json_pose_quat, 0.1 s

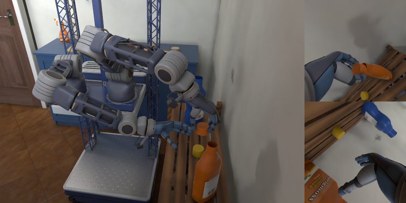R 534 467 161, 47 86 -21, -88 48 0, 81, tips 13 -10 103, 18 89 104, 4 90 105, -10 90 102. L 654 527 316, 0 0 -100, 1 -100 0, 32, tips 13 -17 104, 18 -62 105, 3 -62 105, -11 -56 102. Camera 1254 464 768, -84 -13 -52, -16 99 0
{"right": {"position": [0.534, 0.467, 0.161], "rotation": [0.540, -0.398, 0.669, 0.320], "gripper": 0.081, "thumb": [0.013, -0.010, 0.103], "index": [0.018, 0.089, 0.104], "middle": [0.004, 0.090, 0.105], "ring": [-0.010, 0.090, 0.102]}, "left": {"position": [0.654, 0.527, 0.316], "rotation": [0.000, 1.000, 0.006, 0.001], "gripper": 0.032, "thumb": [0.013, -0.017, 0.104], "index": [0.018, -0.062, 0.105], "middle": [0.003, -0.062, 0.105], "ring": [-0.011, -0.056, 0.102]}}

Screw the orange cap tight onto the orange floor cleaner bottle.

{"right": {"position": [0.551, 0.480, 0.159], "rotation": [0.553, -0.369, 0.685, 0.297], "middle": [0.004, 0.091, 0.105]}, "left": {"position": [0.652, 0.534, 0.320], "rotation": [0.000, 0.996, 0.089, 0.001], "gripper": 0.017, "thumb": [0.014, -0.036, 0.099], "index": [0.017, -0.050, 0.102], "middle": [0.003, -0.055, 0.103]}}
